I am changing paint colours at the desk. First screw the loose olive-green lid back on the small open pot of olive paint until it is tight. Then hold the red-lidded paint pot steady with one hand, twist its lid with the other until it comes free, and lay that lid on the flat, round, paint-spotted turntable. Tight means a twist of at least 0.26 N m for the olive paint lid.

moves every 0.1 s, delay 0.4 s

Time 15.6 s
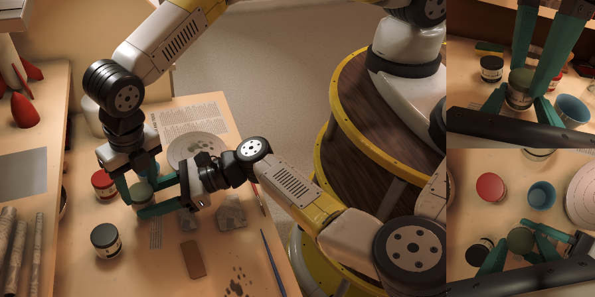C546 R457659369501600500582499558052e521562423 L455667368408538487486501599051e566617308

R501501501500555500500
R501501501500555500500
R501500501500555501500
R502500501500554501500
R502501501500554500500
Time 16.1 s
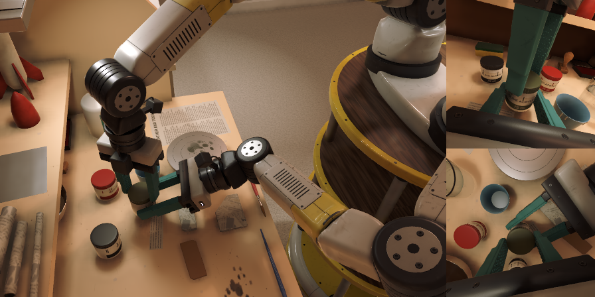C546 R457659369500600500591500458052e523559420 L455667369408537487486500599051e566618308

R502501501500555500500
R502501501500555500500
R502501500500555500500
R501501500500554500500
R501500500499554500500
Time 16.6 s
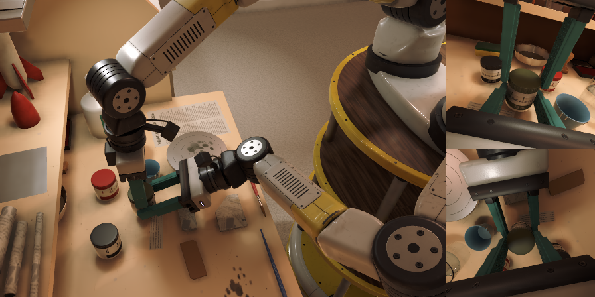C546 R457659369500600500509500400052e526557415 L455667369408538487486501599051e566618308

R501500501499555501500
R502501500499555501500
R501501500499553501500
R501501500500547501500
R501501501500539501500
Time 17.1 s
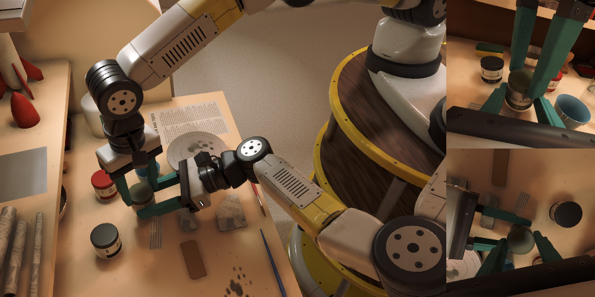C546 R457659369501600500418501443052e529558409 L455667368408537487486501599051e566617308

R501500500499531501500
R501500500499524501500e499504499
R501500501500518501500e498505500
R501500502500514501500
hold
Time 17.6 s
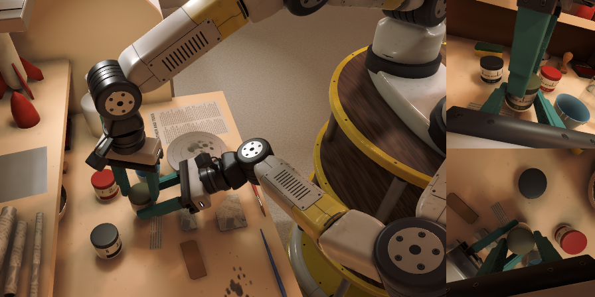C546 R457659369501600500403501525052e531558404 L455667368408537488487500599051e567618308

hold
hold
R501500502500503499512
hold
hold
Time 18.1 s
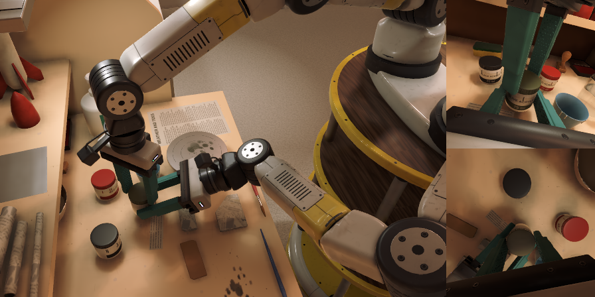C546 R457659368500600500411500546052e532558404 L455667369408538490489500599051e567617307

R502500501
hold
hold
R501498501
R501492502500501501500
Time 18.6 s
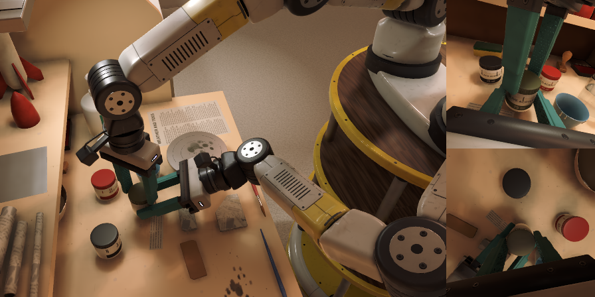C546 R457659368500600500411500546053e531558404 L455667369408538489488500599051e567617307

R501485505 L500499501
R502478516500501500500 L494500500
R504474529 L486502498
R504477541500501500500 L475505496
R505484547500501500500 L467507495
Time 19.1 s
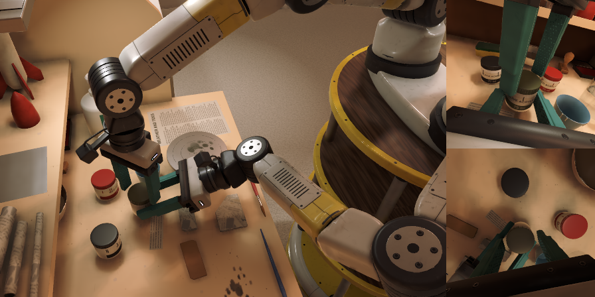C546 R457658369500600500412500548064e532557404 L455667368408538487486500599051e566618308

R505492550500502500500 L470509495
R506496551 L479510496
R506498552 L490508498
R506499552500501499500 L497504501
R505499552 L500501501
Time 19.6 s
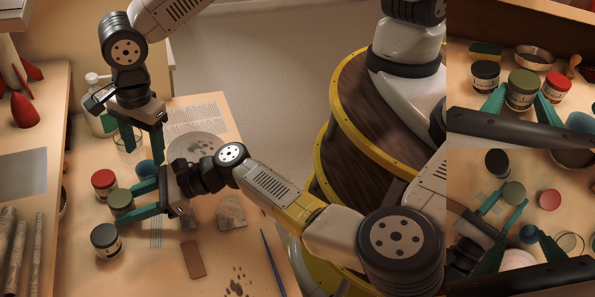C546 R459647388500600500413500550064e535541413 L442670366408538487486500599051e562618312

R505499549500501500500 L501500500
R505499538
R504499525501501500500 L501500500500500500510
R502499513 L501500500500500500507
R501500504
